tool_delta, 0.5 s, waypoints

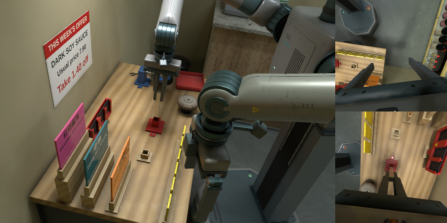R 38 644 891, 0 100 0, -98 0 18, 15. L 123 520 383, 0 100 0, 11 0 -99, 128. Camera 804, 7 62 78, 99 -11 0

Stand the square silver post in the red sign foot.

R500500514501500501485 L500500500500500500500
